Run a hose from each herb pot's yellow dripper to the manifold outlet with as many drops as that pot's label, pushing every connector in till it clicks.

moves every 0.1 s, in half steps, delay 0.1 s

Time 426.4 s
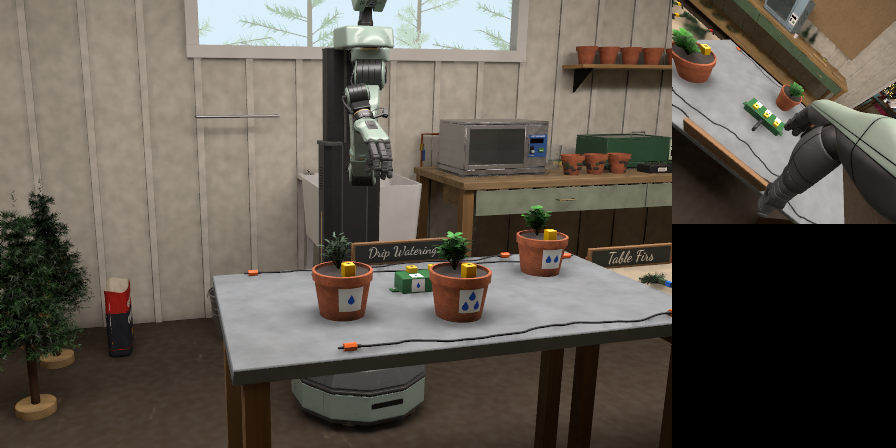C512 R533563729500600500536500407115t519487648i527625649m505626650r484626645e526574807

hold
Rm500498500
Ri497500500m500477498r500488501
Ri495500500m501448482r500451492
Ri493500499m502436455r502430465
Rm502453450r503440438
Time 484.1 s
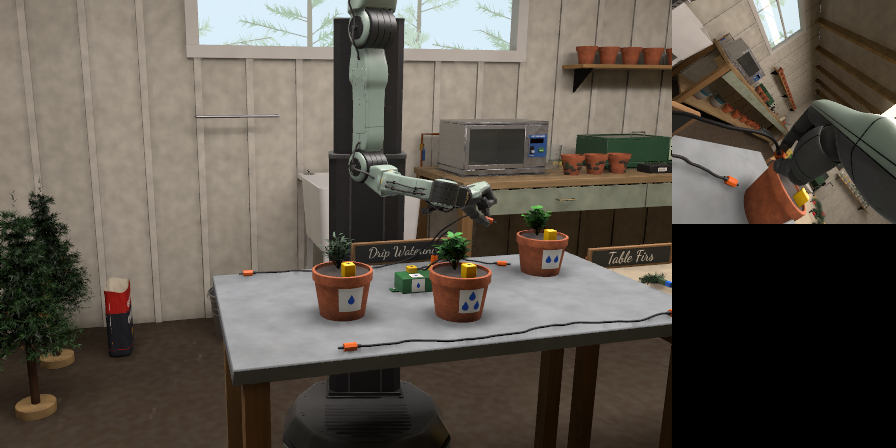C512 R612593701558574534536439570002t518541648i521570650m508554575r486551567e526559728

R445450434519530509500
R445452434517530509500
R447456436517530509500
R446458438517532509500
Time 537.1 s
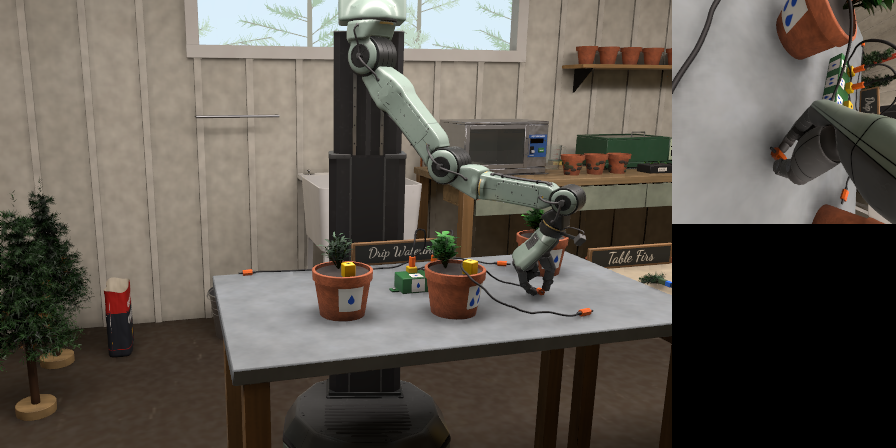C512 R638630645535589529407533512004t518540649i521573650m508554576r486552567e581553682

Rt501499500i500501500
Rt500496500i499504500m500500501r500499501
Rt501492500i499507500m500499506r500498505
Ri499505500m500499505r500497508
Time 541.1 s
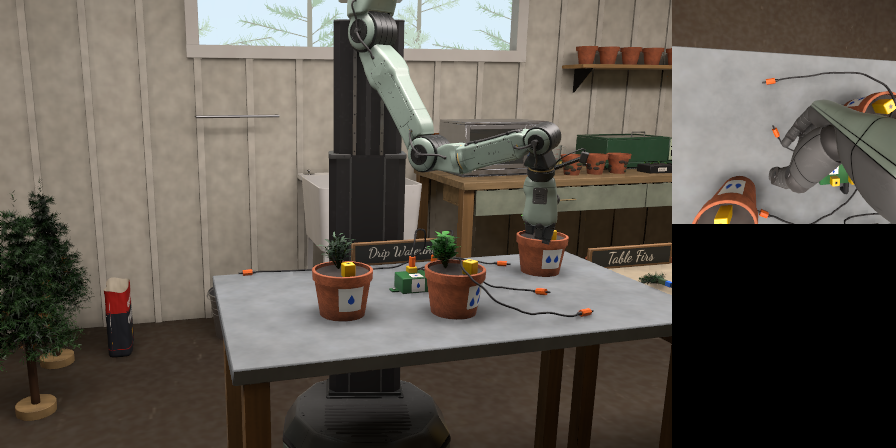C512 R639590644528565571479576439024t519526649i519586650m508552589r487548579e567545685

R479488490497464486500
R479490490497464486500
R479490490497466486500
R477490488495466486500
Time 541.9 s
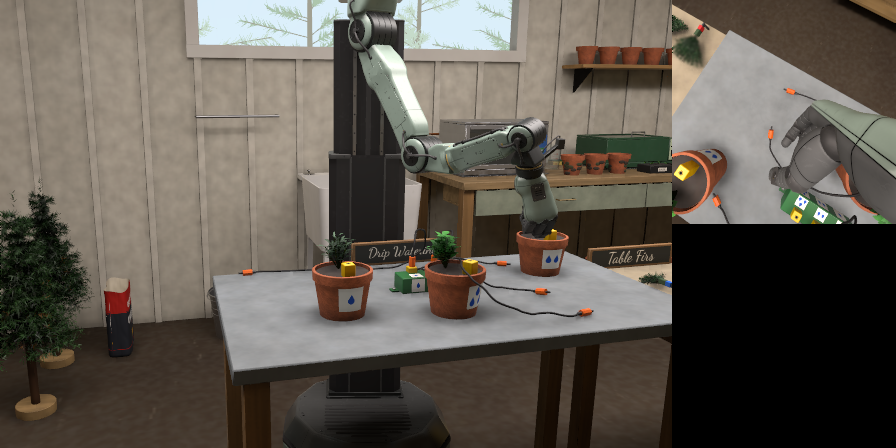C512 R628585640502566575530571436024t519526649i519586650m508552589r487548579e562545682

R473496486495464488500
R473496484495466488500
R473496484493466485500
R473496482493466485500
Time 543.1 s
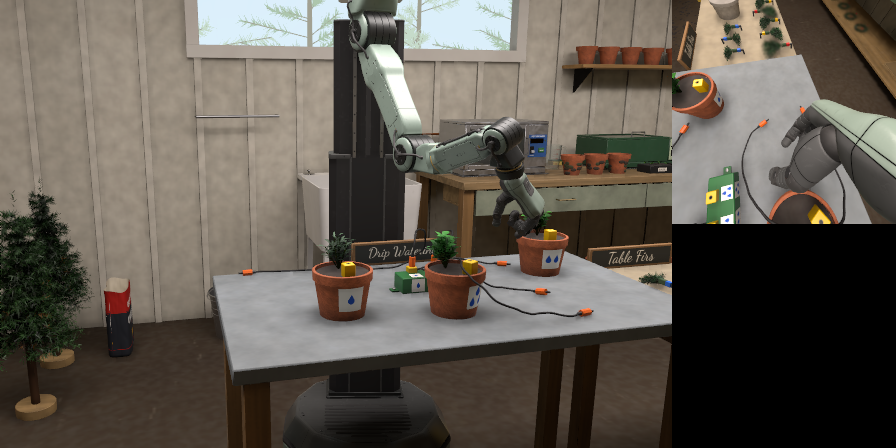C512 R609585627474582551587542476024t519526649i519586650m508552589r487548579e555544675

R474504478491468485500
R476504476491468485500
R476504476489466485500
R476504476489466485500
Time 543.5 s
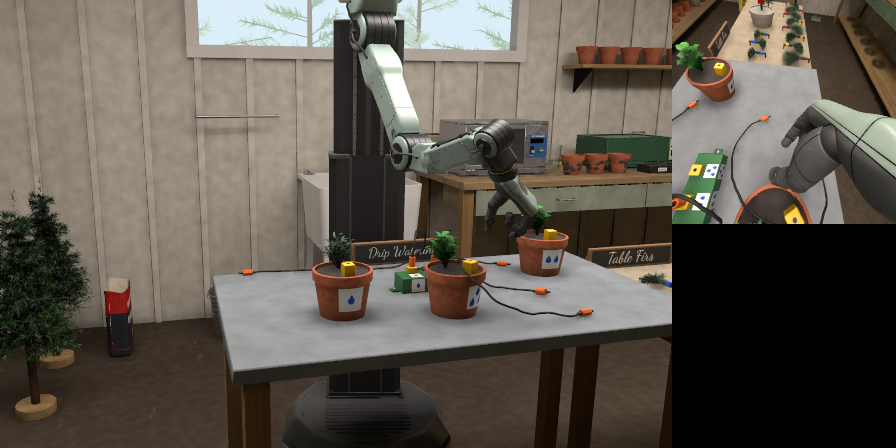C512 R603586621473589538595530496024t519526649i519586650m508552589r487548579e553543672

R476504476489468485500
R478504476489468485500
R480506476489466483500
R480506476491466483500
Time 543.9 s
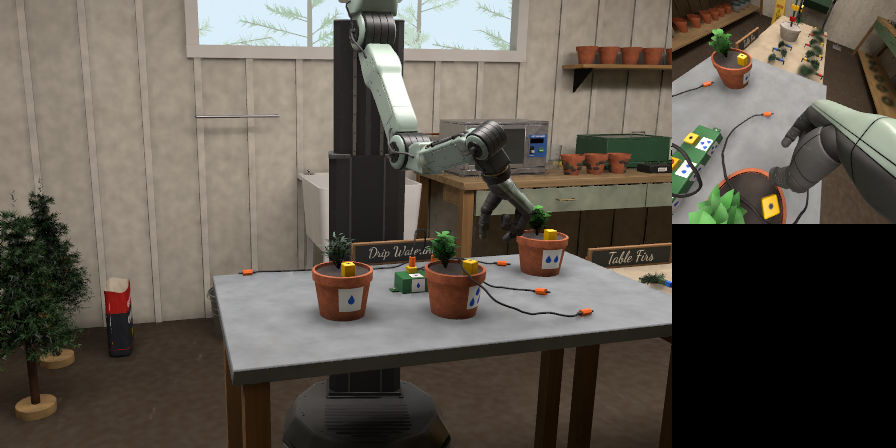C512 R598587615476594523596520519024t519526649i519586650m508552589r487548579e551542670

R480506476491468483500
R480506476489470483500
R482508479489470483500
R484508479489468483500
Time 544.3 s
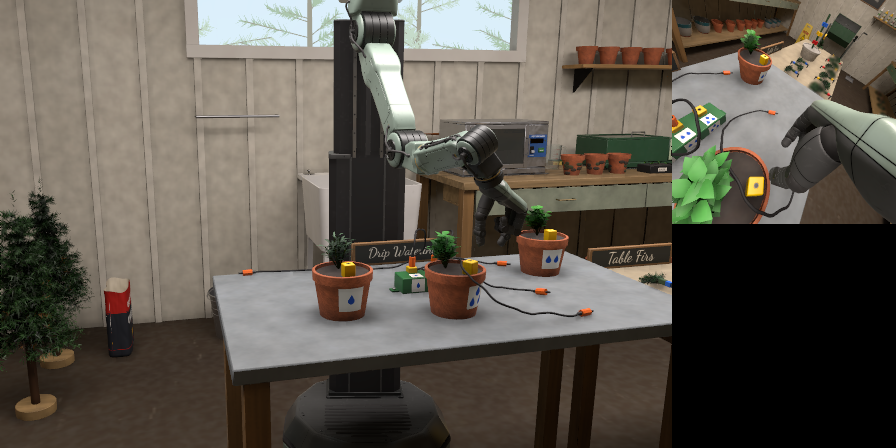C512 R594589609485598511591509541024t519526649i519586650m508552589r487548579e549540666

R484508479489468481500
R484508479489470481500
R481512481493474483500
R483512485499480488500
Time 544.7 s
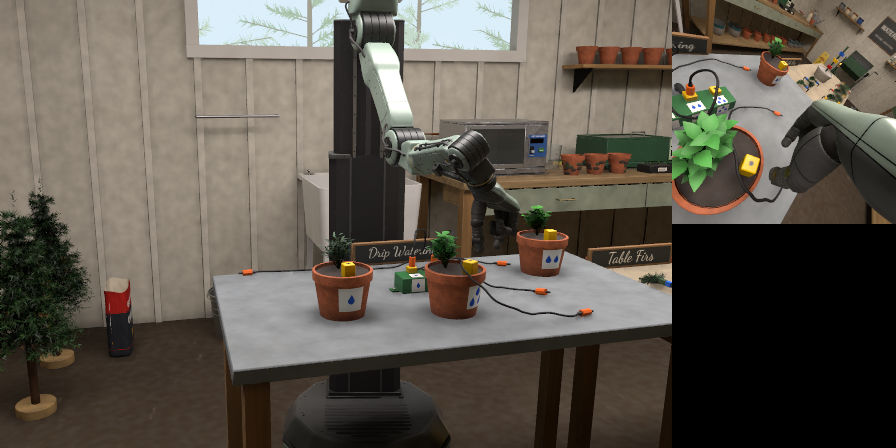C512 R591591604497600502580501561024t519526649i519586650m508552589r487548579e547538663

R487510491501486492500
R490508495502494496500
R494506498502498500500
hold
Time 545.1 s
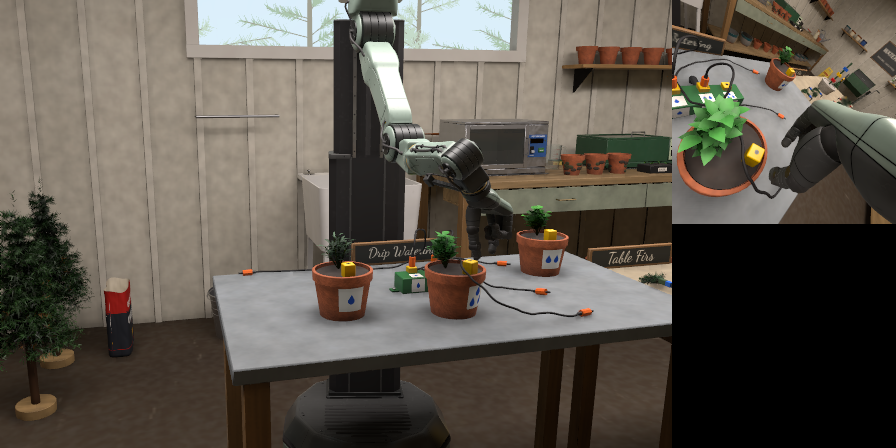C512 R589593602503600503574496567024t519526649i519586650m508552589r487548579e546536659

hold
hold
hold
R494504506
R487510511500502500500
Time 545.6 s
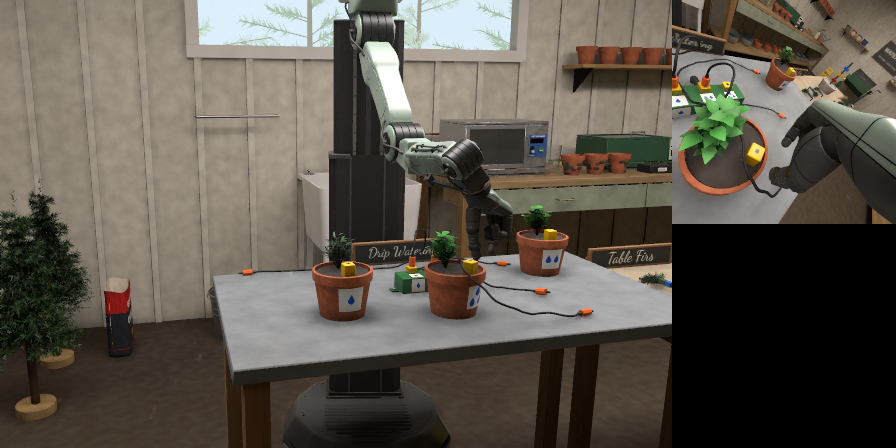C512 R589593602502600502574497568024t519526649i519586650m508552589r487548579e546535659

R481520519
R476526524500502500500
R476528522
R483524515
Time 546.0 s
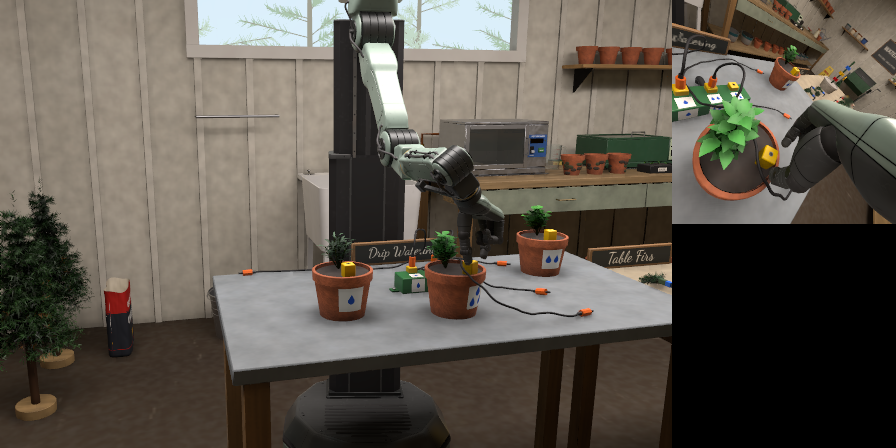C512 R584598607502600502575497566024t519526649i519586650m508552589r487548579e543539663

R491518507
R496512504
hold
R500502502
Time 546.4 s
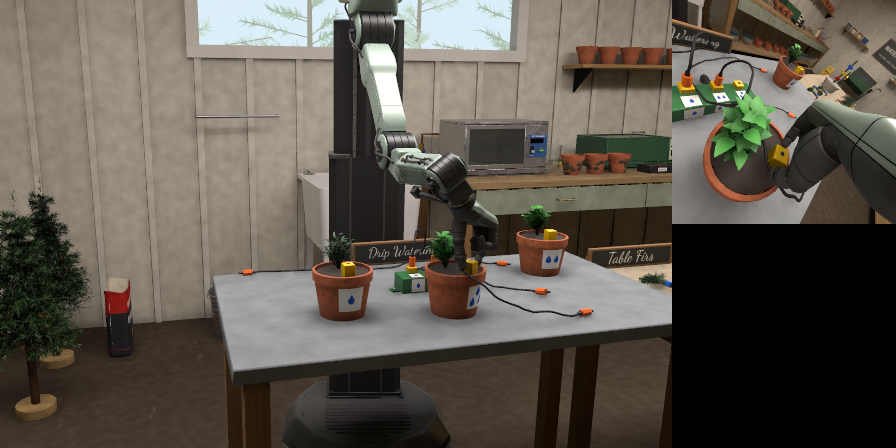C512 R582601608502600502575497566024t519526649i519586650m508552589r487548579e542541666

Rt500503500i500499500
Rt500506500i500496500
hold
Rt500505500i500496500
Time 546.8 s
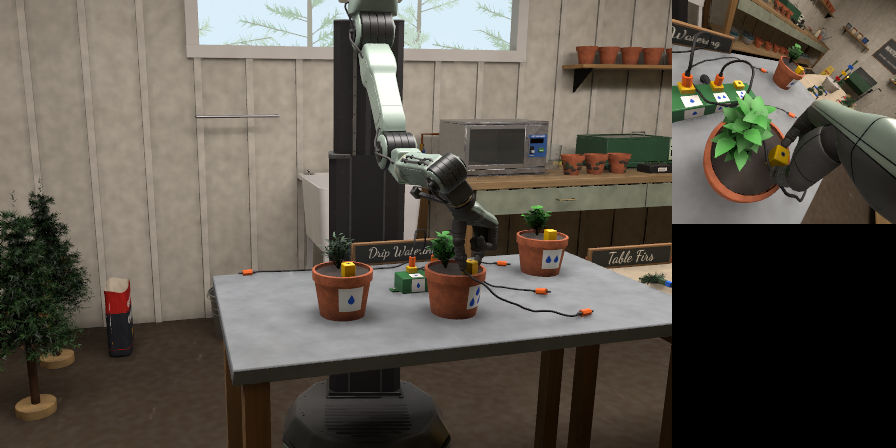C512 R582602608502600502575497566019t519530649i520584650m508552589r487548579e542542666

Rt500504500i500496500
Rt500504500i500496500
Rt500504500i500496500
Rt500505500i500495500
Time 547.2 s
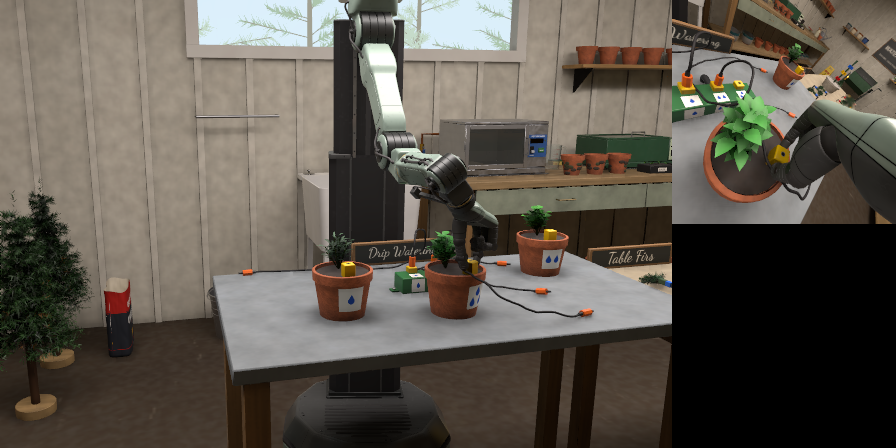C512 R582602608502600502575497566013t519534649i520580650m508552589r487548579e542542666

Rt500505500i500501500
Rt501505499i501495499
Rt501515496i502485496m500500497r500500498
Rt502522492i503477493m500500496r500500496
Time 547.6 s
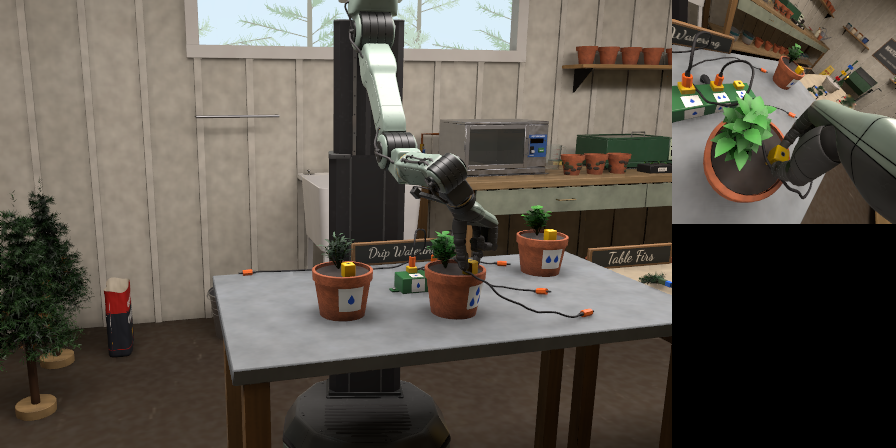C512 R582602608502600502575497566011t519536649i520579650m508552589r487548579e542542666

Rt503524492i504476492
Rm500500496r500500496
Rm500500496r500500497
Rm500500496r500500497
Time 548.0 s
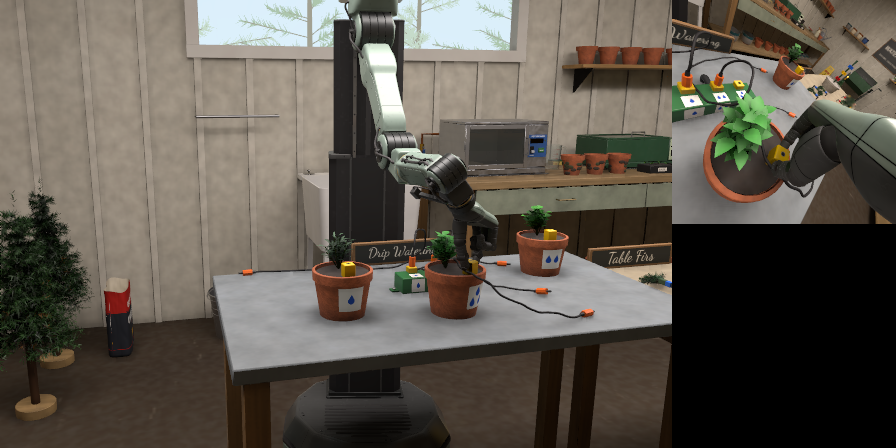C512 R582602608502600502575497566009t519537649i521578650m508553584r487548574e542542666

Rm500500496r500501497
hold
Rm500500496r500501497
hold
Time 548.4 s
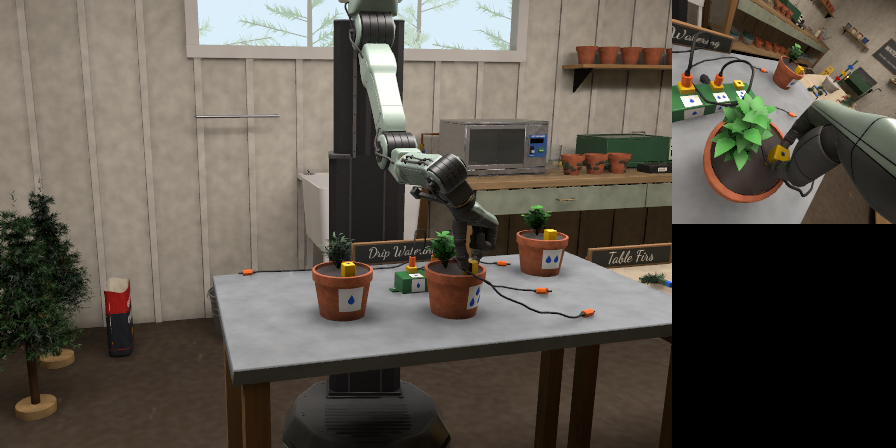C512 R582602608502600502575497566009t519537649i521578650m509553579r487549571e542542666

R500498500m500501497r500501497
R500494500
R500492500500502500500
R498492498500504500500r500502499
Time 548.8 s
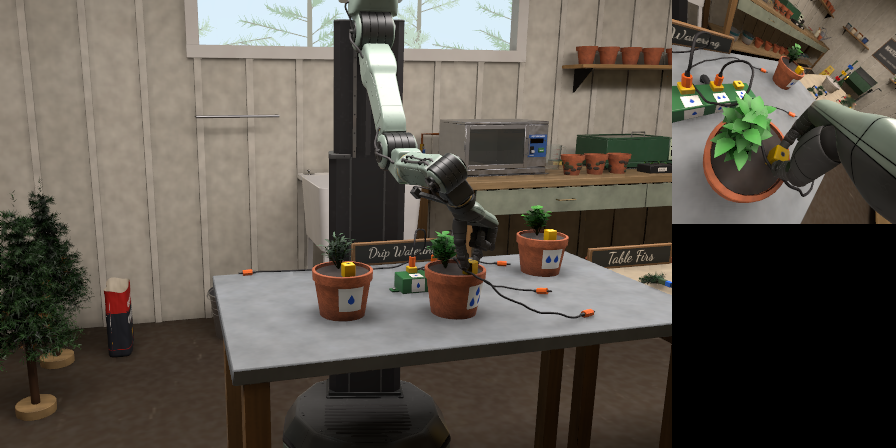C512 R582602608502600503575497566010t519537649i521578650m509554576r487550568e542542666

R496490496500506500500
R496490496500512500500
R494492494498518500500
R493494491498522500500
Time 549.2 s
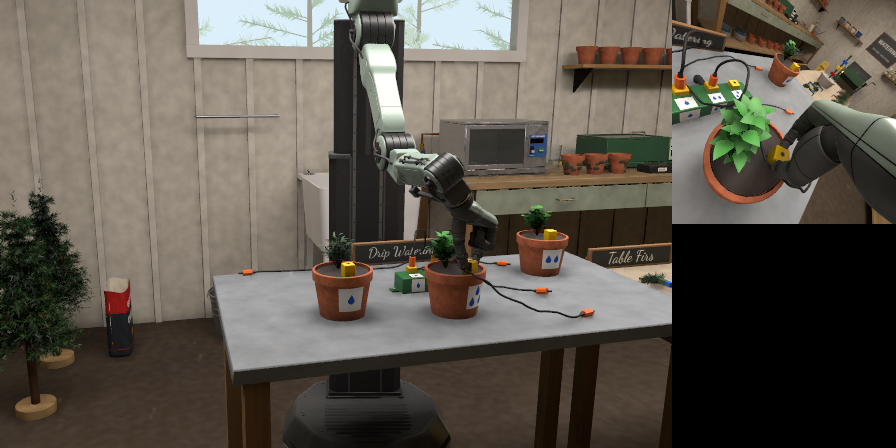C512 R582601607502600503579497561010t519537649i521578650m509554576r487552567e541542667

R491494489500526498500
R489494489500528498500
R489494489500528500500
R491488489500528500500
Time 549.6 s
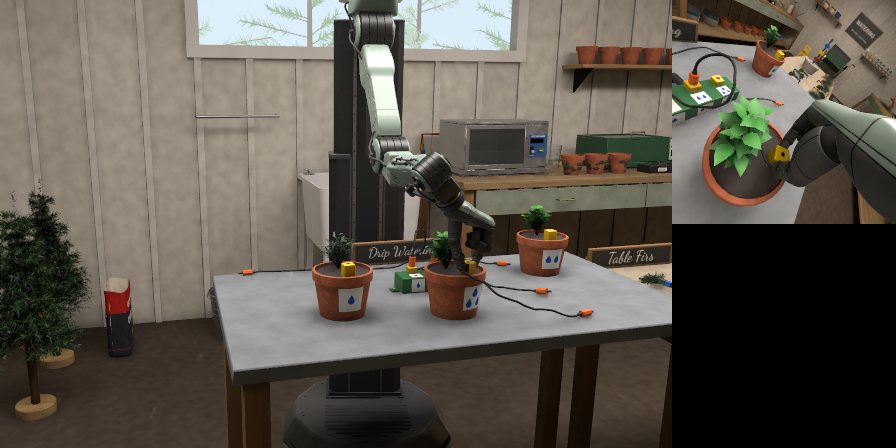C512 R580601605503600502590496544009t518537649i521578650m509554576r487552567e538545670

R491488489500528500500
R493490489498526500500
R495490490498522500500
R495488492498518500500
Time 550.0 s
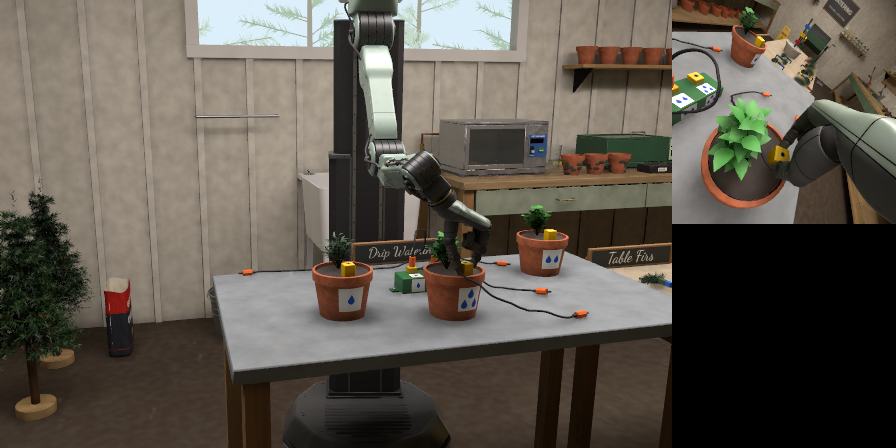C512 R578601602503600501597497525010t517536649i522577650m509554576r487552567e536547674

R496492494500512500500
R500494494500506500500
R503496492
R502496494
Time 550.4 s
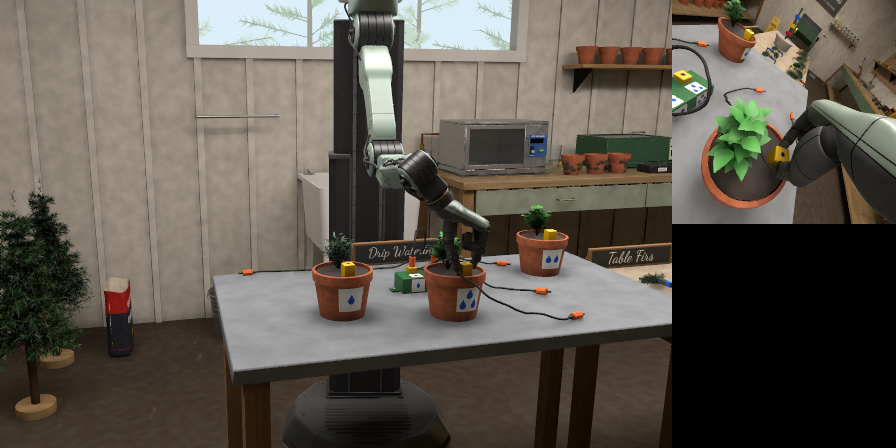C512 R577601601503600501598497518010t517536649i521577650m509554576r487552567e535548675

R502496496
R502496500
hold
hold
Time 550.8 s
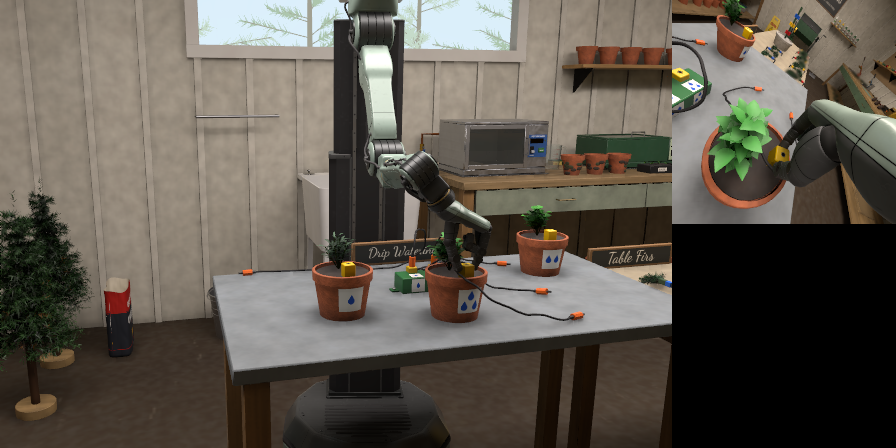C512 R578601600503600501598497518009t517537649i521577650m509554576r487552567e535547674

hold
hold
R498496502
R498500502t505523493
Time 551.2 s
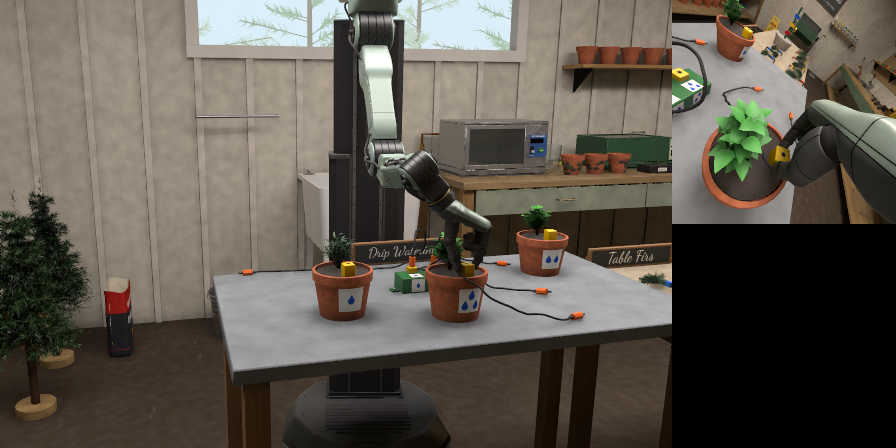C512 R578601599503600501598497518009t516537649i521577650m509554576r487552567e535547674

Rt505516495i502484495m500500503r500498503
R500500504t504502499i500497499m499498508r500498506
Rt504492500i499506500m499499509r500496509
Rt504491500i499508500r500499507
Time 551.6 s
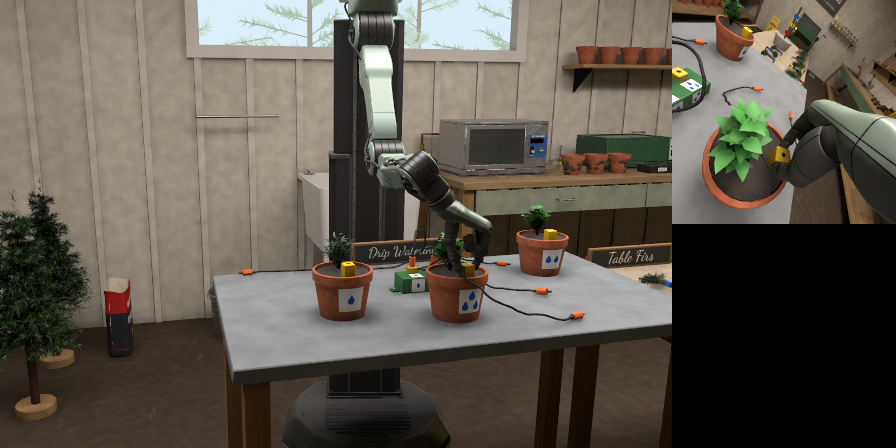C512 R578601599503600501598497518011t516535648i521578650m508552581r487550571e535547673

Rt503492500i498508500m500500503r500499507
Rt501496500i499503500m500500503
Rt500499500
Rm500500503
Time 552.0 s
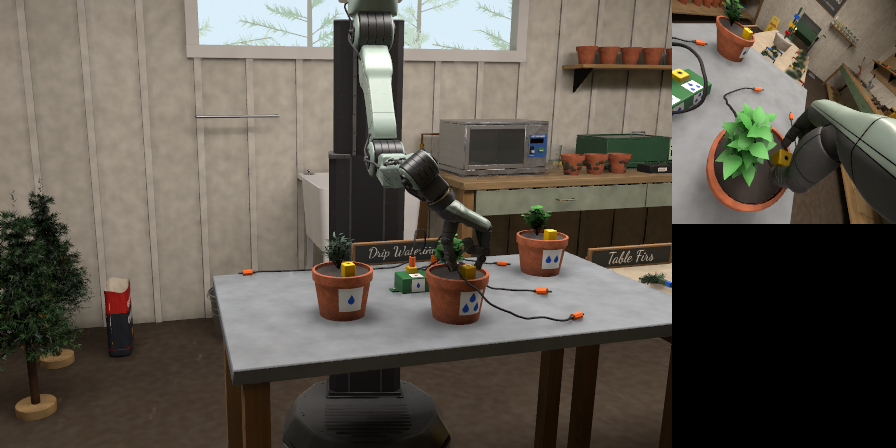C512 R578601600503600501598497518023t520527648i519586650m508552586r487548580e535547673

R500492500m500500503
R500484500
R503480492m500501501
R507478484498498498500
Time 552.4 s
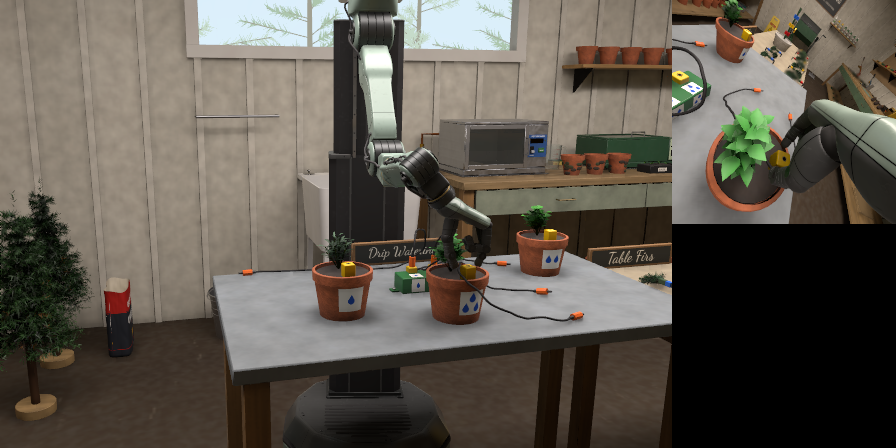C512 R578599600503600501598497518023t520527649i519586650m508552589r487548580e535547673

R522470474496496496500
R536460471492492493500
R556460480489486491500
R574466498485480489500t499501500i500498500
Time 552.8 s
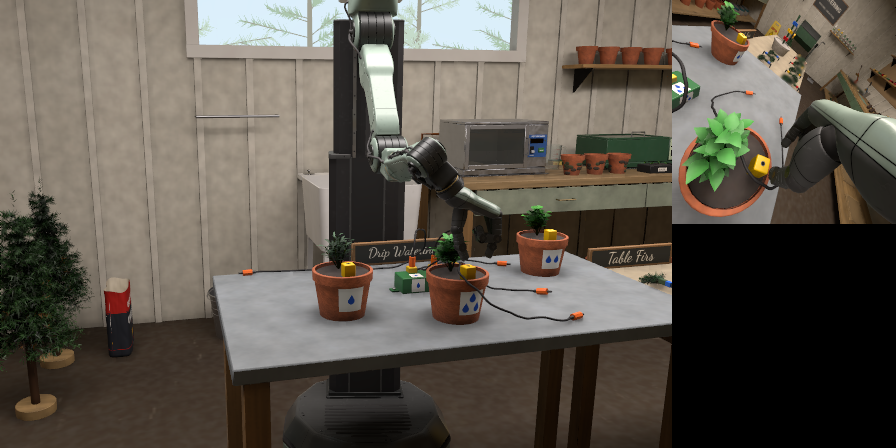C512 R584591594507600497597494523023t520527649i520586650m508552589r487548580e537544669

R585478518483478487500t500505500i501495500
R588492535483478487500
R585508548483478487500t500504500i500495500
R580516554481476485500i500498500
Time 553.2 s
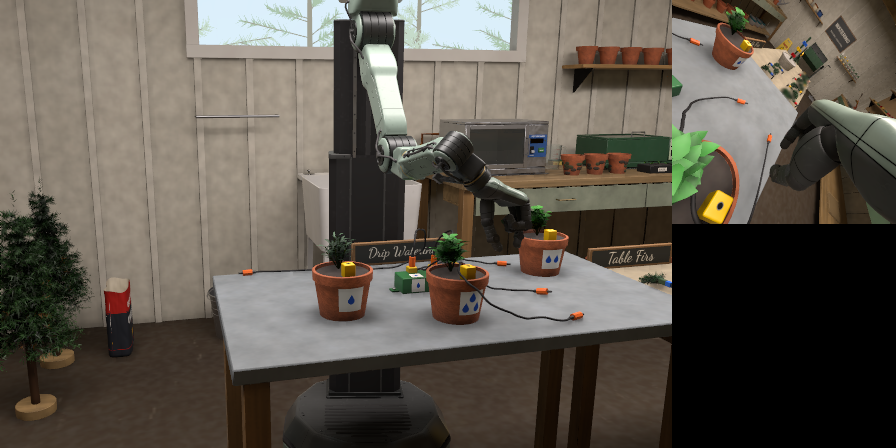C512 R603588598517598486591489540017t520531648i520582650m508552589r487548580e543544670

R576522560481476485500t500508498i501491498m500500498r500500498
R571526566483478485500t500501500i500499500m500500501r500500499
R567530569483478485500t500505499i500495499m500500499
R563534571483476485500t499497501i499504501m500500501r500500501
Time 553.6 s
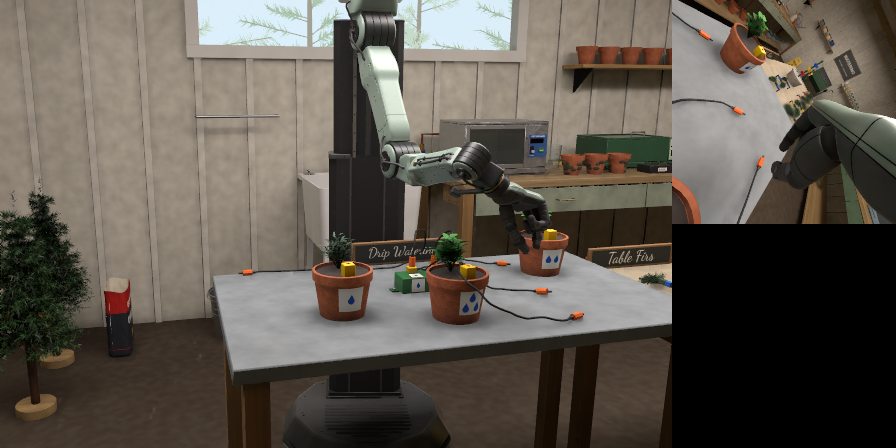C512 R620593612531593478581487557010t520535648i521577649m508552589r487548579e547549680

R557540572481476485500t500498501
R551544574481476485500
R544548578483476485500
R536552579483478487500
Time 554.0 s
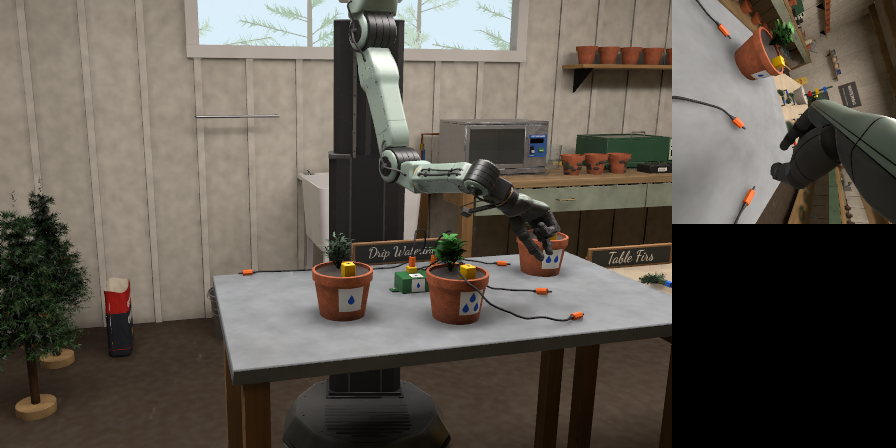C512 R633601627545585472568488572013t519533649i520579650m508552589r487548579e547554691

R524554576485480487500
R517552571487480487500
R507548561489484489500
R501538546492490493500
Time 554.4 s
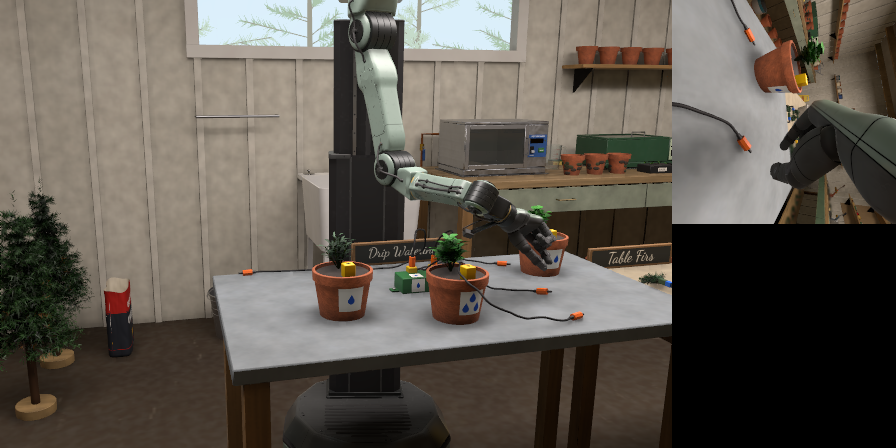C512 R639613644557577470555491583014t519533649i520579650m508553589r487548579e544558702

R498524530496494498500
R497512516498496498500
R500506506
hold
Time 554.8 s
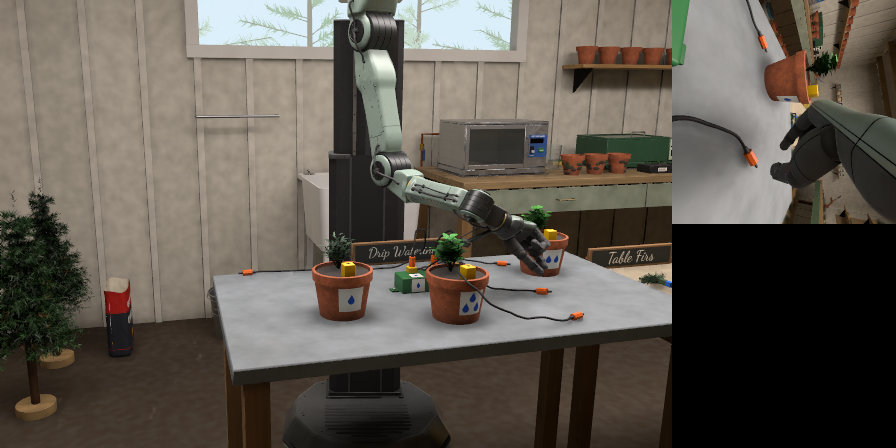C512 R639617649560574470551492585014t519533649i520579650m508553589r487548579e542559706

hold
hold
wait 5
R498512500498502498500
R496528500496506494500
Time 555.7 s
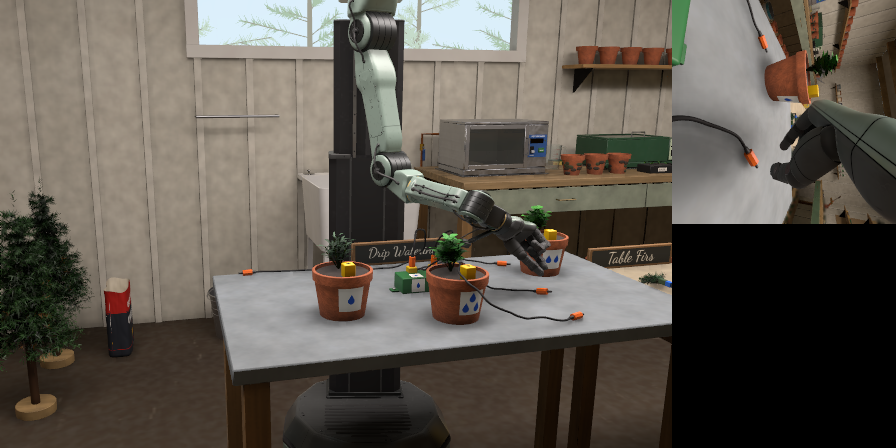C512 R639617649560574470551492585014t519533649i520579650m508553589r487548579e542559706

R496546500495508490500
R496556500493508487500
R498552500495506492500
R500542498496504496500
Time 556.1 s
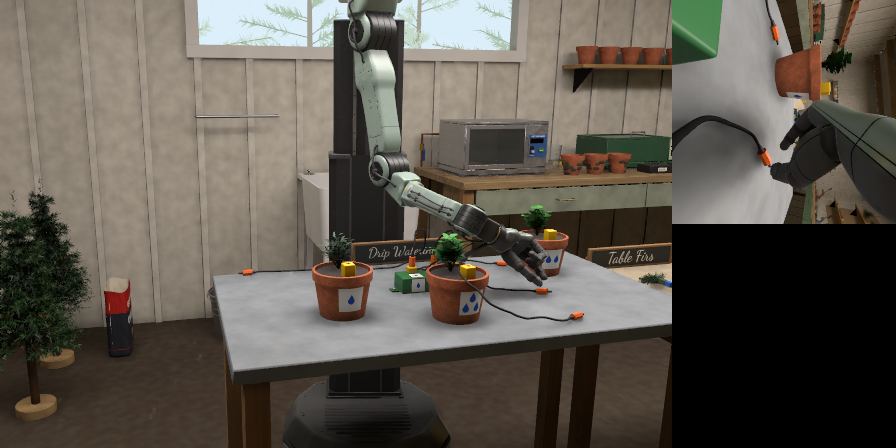C512 R639626649564569465555492583014t519533649i520579650m508553589r487548579e541559708

R502528496
R502516498
R500506500
hold
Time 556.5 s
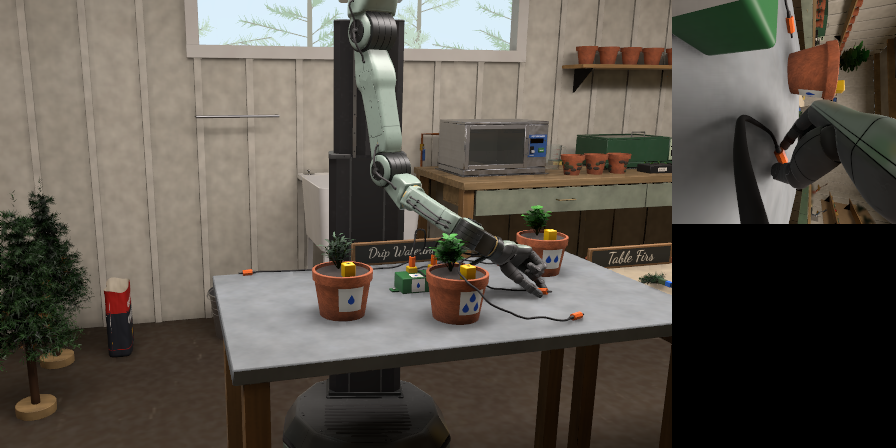C512 R639633648564567462556492582013t518533649i520579650m508553589r487548579e542559706

hold
Rt503499500
Rt504499500
Rt503504500i501497500
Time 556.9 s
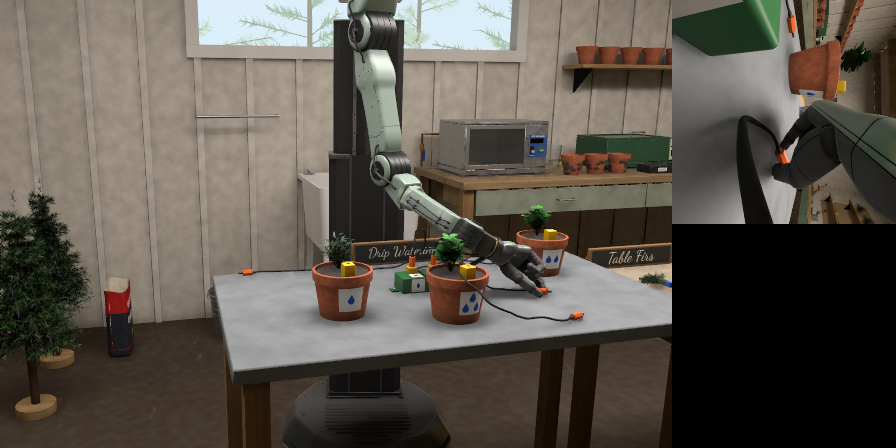C512 R639633648564567462556492582013t517533649i520579650m508553589r487548579e542559706

Rt502505500i500495500
Ri500495500
Rt502505500i500495500
Rt503504500i501495500
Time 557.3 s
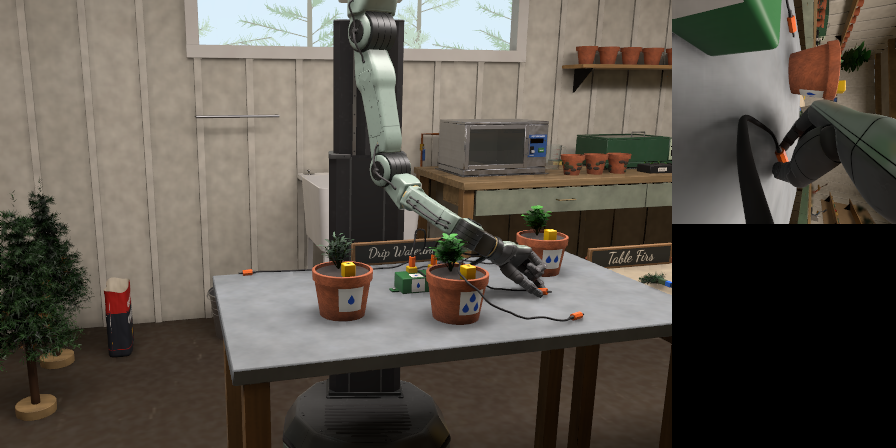C512 R639633648564567462556492582008t517536648i521575650m508552589r487548579e542559706

Rt503505500i501495500
Rt502501500i500499500
Rt503509497i501491497m500500499r500500499
Rt504517495i503483494m500500496r500500496
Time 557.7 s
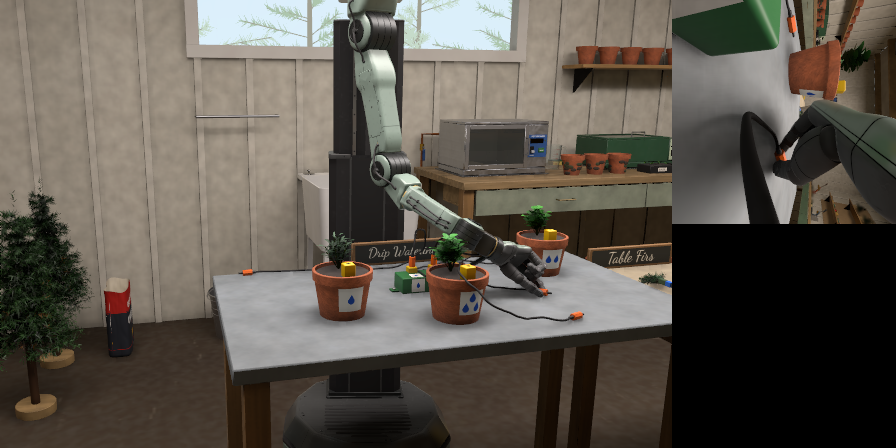C512 R639633648564567462556492582005t517538649i521572651m508552589r487548579e542559706

Rt505523492i504478491
Rm500500496r500500496
Rt504522493m500500496r500500497
Rm500500496r500500497
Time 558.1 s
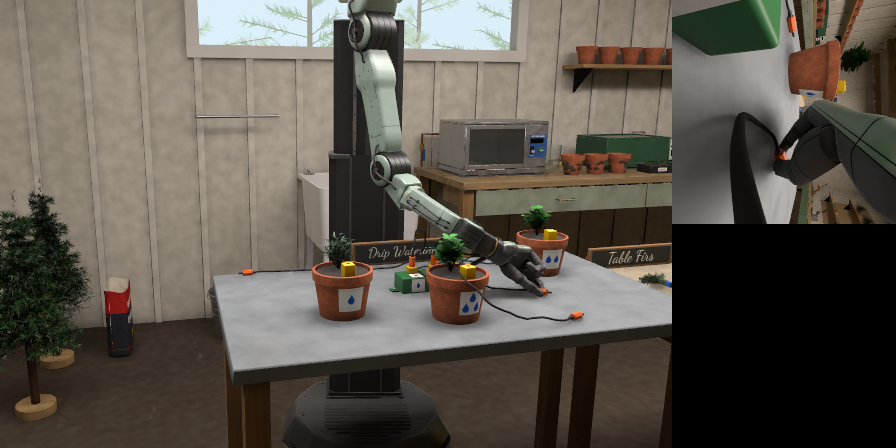C512 R639633648564567462556492582002t518540648i522570650m508553585r487549575e542559706

Rm500500496r500501497
hold
R500500500t505526491i504475490m500500496r500501497
R500498500t505527490i505475489r500501497
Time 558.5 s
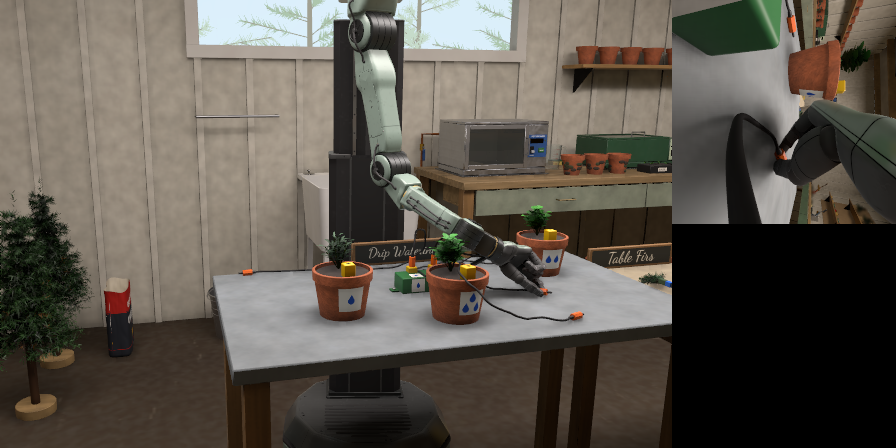C512 R639633648564567462556492582002t517540648i521570650m508553581r487549572e542559706

R500492500t505524492i504477491m500500497r500501497
R500486500502500502500t504516495i502484494m500501497r500501497
R496484502506502502500t507515495i496483493r500501498
R500466496510506503500t508511497i500488496r500501499
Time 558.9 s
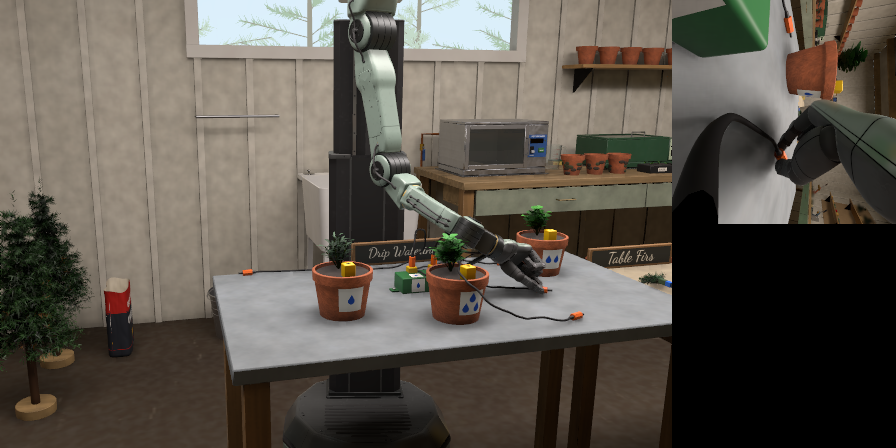C512 R639631649564567463556492582001t515541648i523570650m508553577r487551568e541559707

R500452498514510503500i501489497
R498438498516512503500t505513497
R498428494520512503500t502513496
R497422490522514506500t502514496i502487495
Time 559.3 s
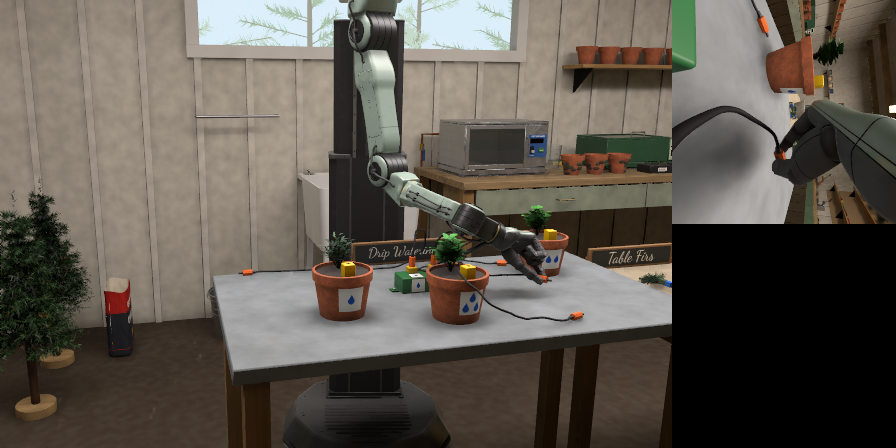C512 R638621648560572465562485577004t520539649i522571650m508554575r487552567e539560709

R495418486524516506500t502517495i502484494
R493414481526516506500t503519494i503481493
R494408477528518506500t503522493i503479492
R492404473532520506500t503525491i504477490
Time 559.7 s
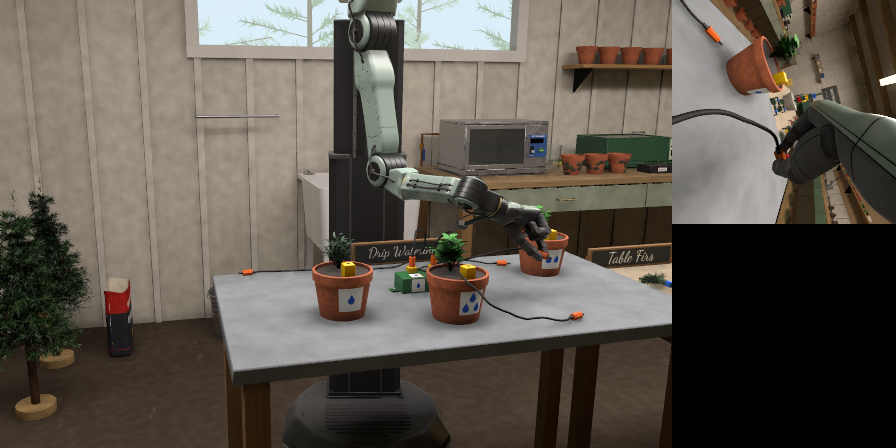C512 R637604645553580472571476566003t519540648i521571650m508554575r487552567e539560709

R488404469532520506500t504527490i505474489
R488404469531520508500
R488404469531520508500
R488404469531520508500
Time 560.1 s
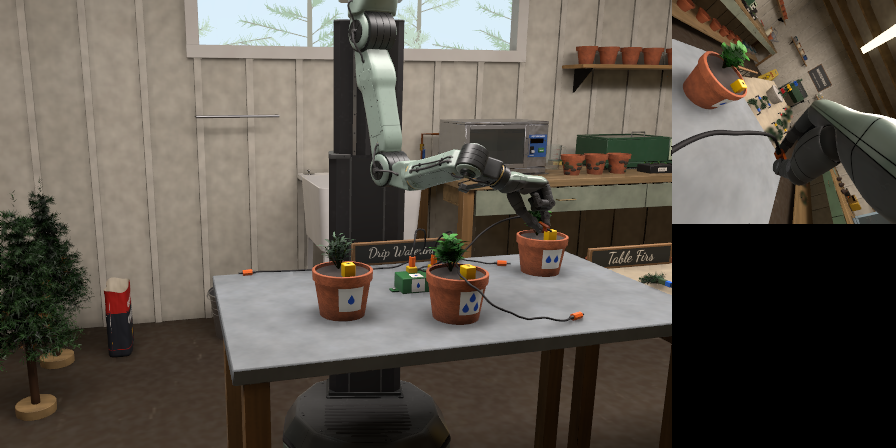C512 R634583640545588485582467547003t518540648i521570650m508554575r487552567e542558702

R488404469531520508500
R488404469532522506500t505524491i504478491
R488408467532522506500t504517495i502485495
R489418461531520508500t503512497i501489497
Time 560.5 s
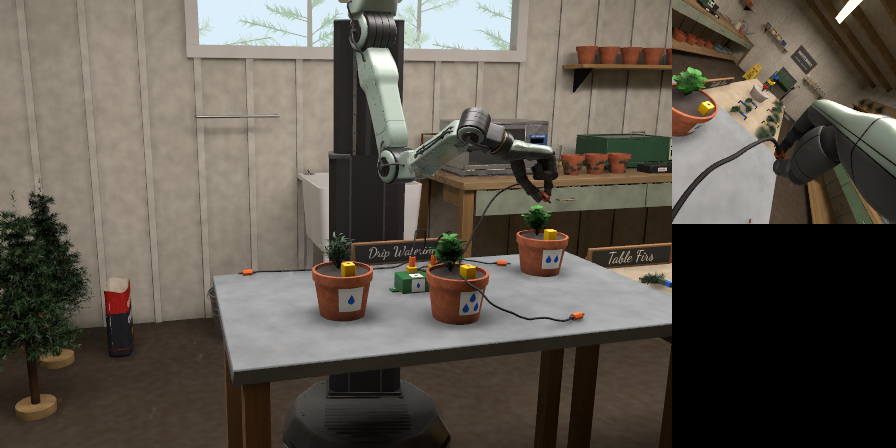C512 R631562634538592500589463525003t518540648i522570650m508554575r487552567e546554691

R490430451531520508500
R490442441531520508500
R491456431532520506500
R490470421532520506500
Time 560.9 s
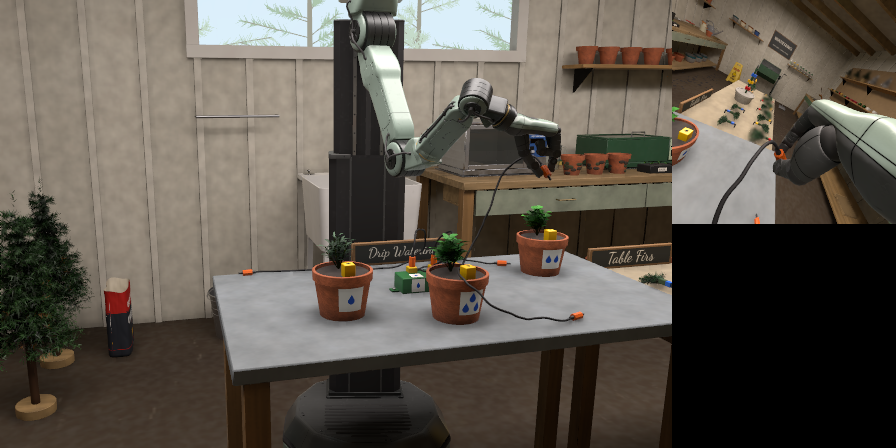C512 R629546624534593516594466502004t517539649i521570650m508554575r487552567e550546677

R490478415531520508500
R490482415529520508500t504516495i502486495
R494484425524520506500t504519494i503484494
R495488437520516505500t504522493i503481493
